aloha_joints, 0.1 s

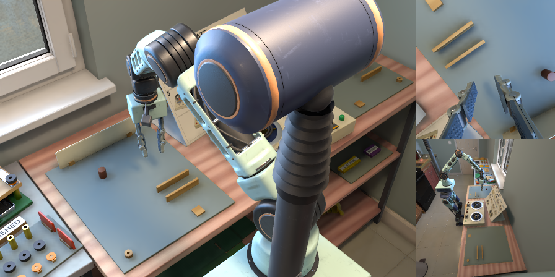R joints -15 44 -26 91 23 51 -1, 571 -36 116, -1 -1 -100, 33 95 -1, 36. Torso joints 439. Base. Camera -345 502 1085, 58 -47 -67, -64 -77 -1
[-0.254, 0.760, -0.457, 1.593, 0.393, 0.887, -0.013, 0.26, 0.439, 0.000, 0.000, 0.000]

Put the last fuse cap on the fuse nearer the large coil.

[-0.272, 0.805, -0.405, 1.484, 0.364, 0.927, -0.070, 0.27, 0.439, 0.000, 0.000, 0.000]
